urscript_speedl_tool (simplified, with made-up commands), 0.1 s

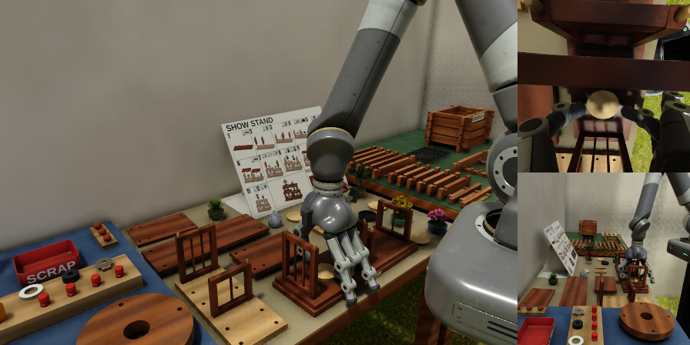R 130 479 693, 0 100 0, 62 0 -79, 57, tips 0 -42 166, 30 106 172, 0 38 165, -30 97 175. Base. Camera 524, -1 35 94, 100 3 0

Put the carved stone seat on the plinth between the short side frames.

speedl(in_tool([0.003, -0.008, -0.074, 0.00, 0.00, 0.00]), a=5)
rq_move(147)
set_thumb([0.000, -0.012, 0.005])
set_index([0.000, -0.018, 0.013])
set_middle([0.000, 0.000, 0.000])
set_ring([0.000, 0.034, -0.020])
set_base([0.000, 0.000, 0.00])
